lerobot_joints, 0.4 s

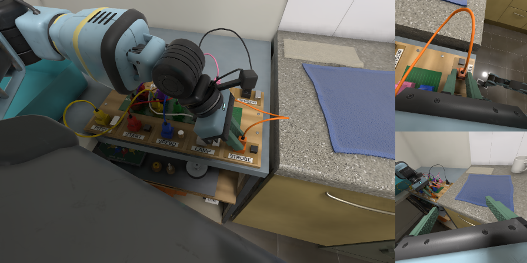R joints 96 110 -56 127 -31 41 -51, 413 -353 1100, 59 70 -40, 77 -64 1, 110. L joints 121 47 -97 128 83 -48 7, 430 57 910, 15 -58 -80, -97 -25 0, 22. Torso joints 371. Base. Head 28 55. Camera 191 34 1261, 51 27 -82, 47 -88 0
{"right_j1.pos": 96.2, "right_j2.pos": 110.3, "right_j3.pos": -56.3, "right_j4.pos": 126.7, "right_j5.pos": -31.2, "right_j6.pos": 41.1, "right_j7.pos": -51.5, "right_grip.pos": 100, "left_j1.pos": 121.3, "left_j2.pos": 46.9, "left_j3.pos": -96.8, "left_j4.pos": 127.7, "left_j5.pos": 82.8, "left_j6.pos": -48.5, "left_j7.pos": 7.4, "left_grip.pos": 20, "t1.pos": 370.9, "forward.pos": 0.0, "left.pos": 0.0, "turn_left.pos": 0.0, "pan.pos": 28.0, "tilt.pos": 55.1}

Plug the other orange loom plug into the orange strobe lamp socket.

{"right_j1.pos": 96.2, "right_j2.pos": 110.3, "right_j3.pos": -56.3, "right_j4.pos": 126.7, "right_j5.pos": -31.2, "right_j6.pos": 41.1, "right_j7.pos": -51.5, "right_grip.pos": 100, "left_j1.pos": 121.6, "left_j2.pos": 46.9, "left_j3.pos": -96.4, "left_j4.pos": 127.8, "left_j5.pos": 83.4, "left_j6.pos": -48.8, "left_j7.pos": 7.4, "left_grip.pos": 20, "t1.pos": 370.9, "forward.pos": 0.0, "left.pos": 0.0, "turn_left.pos": 0.0, "pan.pos": 28.0, "tilt.pos": 55.0}
